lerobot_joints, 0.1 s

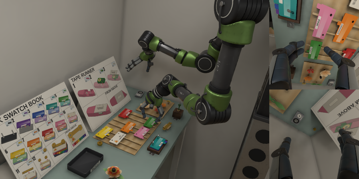R joints -2 15 88 -35 -103 -53, 617 -269 1032, 43 -4 -90, 53 82 22, 126, tips 0 -75 146, 12 74 147, -12 74 147. L joints -45 -6 92 -36 -63 -116, 400 -13 900, 3 -2 -100, 99 15 3, 53, tips 0 35 145, 12 -34 146, -12 -35 146. Torso joints 816. Base. Camera -7 1119 1675, 37 -81 -46, -88 -46 9
{"right_j1.pos": -2.4, "right_j2.pos": 15.0, "right_j3.pos": 88.5, "right_j4.pos": -35.0, "right_j5.pos": -102.8, "right_j6.pos": -52.7, "right_grip.pos": 100, "right_thumb_x.pos": 0.0, "right_thumb_y.pos": -74.9, "right_thumb_z.pos": 145.6, "right_index_x.pos": 11.5, "right_index_y.pos": 73.7, "right_index_z.pos": 146.7, "right_middle_x.pos": -11.5, "right_middle_y.pos": 73.7, "right_middle_z.pos": 146.7, "left_j1.pos": -44.9, "left_j2.pos": -5.7, "left_j3.pos": 92.0, "left_j4.pos": -36.3, "left_j5.pos": -62.8, "left_j6.pos": -115.5, "left_grip.pos": 42, "left_thumb_x.pos": 0.0, "left_thumb_y.pos": 35.4, "left_thumb_z.pos": 145.3, "left_index_x.pos": 11.5, "left_index_y.pos": -34.2, "left_index_z.pos": 146.4, "left_middle_x.pos": -11.5, "left_middle_y.pos": -34.8, "left_middle_z.pos": 146.5, "t1.pos": 816.2, "forward.pos": 0.0, "left.pos": 0.0, "turn_left.pos": 0.0}

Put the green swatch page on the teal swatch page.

{"right_j1.pos": -2.4, "right_j2.pos": 15.0, "right_j3.pos": 88.6, "right_j4.pos": -35.0, "right_j5.pos": -102.9, "right_j6.pos": -52.7, "right_grip.pos": 100, "right_thumb_x.pos": 0.0, "right_thumb_y.pos": -74.8, "right_thumb_z.pos": 145.6, "right_index_x.pos": 11.5, "right_index_y.pos": 73.6, "right_index_z.pos": 146.8, "right_middle_x.pos": -11.5, "right_middle_y.pos": 73.6, "right_middle_z.pos": 146.8, "left_j1.pos": -45.3, "left_j2.pos": -0.8, "left_j3.pos": 84.3, "left_j4.pos": -36.3, "left_j5.pos": -62.3, "left_j6.pos": -114.2, "left_grip.pos": 42, "left_thumb_x.pos": 0.0, "left_thumb_y.pos": 35.6, "left_thumb_z.pos": 145.3, "left_index_x.pos": 11.5, "left_index_y.pos": -33.7, "left_index_z.pos": 146.5, "left_middle_x.pos": -11.5, "left_middle_y.pos": -35.0, "left_middle_z.pos": 146.5, "t1.pos": 816.2, "forward.pos": -0.1, "left.pos": 0.2, "turn_left.pos": 0.0}
